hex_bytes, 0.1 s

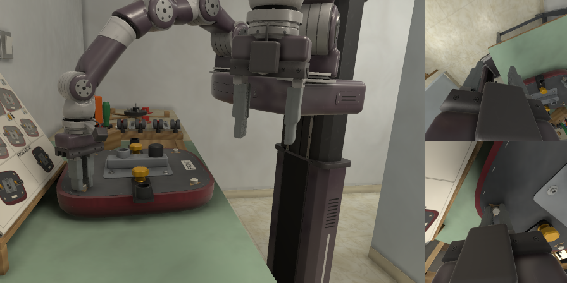R -294 280 701, 0 100 0, 49 0 87, 17. L 75 83 425, 0 100 0, -93 0 37, 58. Base. Camera 1156, 1 23 97, 100 -4 0

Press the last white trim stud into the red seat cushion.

7FE802812800800800FF07FC7FD7FE80080080062A800800800
